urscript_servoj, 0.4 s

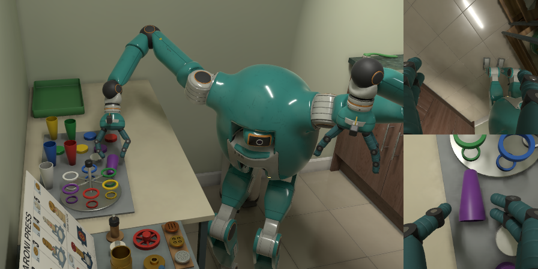R joints 104 143 -102 129 124 -34 47, 362 -452 823, 49 29 -82, 50 -87 -1, 53, tips 0 -36 146, 12 35 147, -12 35 147. L joints 155 92 -89 96 -62 115 -50, 446 340 1092, 0 0 -100, 0 -100 0, 126, tips 0 75 145, 12 -74 147, -12 -74 147. Torso joints 338. Base. Camera 1511 384 1692, -80 -34 -49, -42 91 5
servoj([1.8213, 2.4963, -1.7862, 2.2446, 2.1591, -0.5943, 0.8260]) # right
rq_move(147) # right
set_thumb([0.000, -0.036, 0.146]) # right
set_index([0.012, 0.035, 0.147]) # right
set_middle([-0.012, 0.035, 0.147]) # right
servoj([2.7025, 1.6086, -1.5505, 1.6682, -1.0839, 2.0081, -0.8646]) # left
rq_move(0) # left
set_thumb([0.000, 0.075, 0.145]) # left
set_index([0.012, -0.074, 0.147]) # left
set_middle([-0.012, -0.074, 0.147]) # left
set_torso([0.338])
set_base([0.000, 0.000, 0.0000])

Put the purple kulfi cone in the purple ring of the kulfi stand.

servoj([1.8352, 2.4533, -1.8788, 2.2331, 2.1244, -0.5200, 0.8092]) # right
rq_move(146) # right
set_index([0.012, 0.034, 0.147]) # right
set_middle([-0.012, 0.034, 0.147]) # right
set_base([0.000, 0.000, 0.0004])
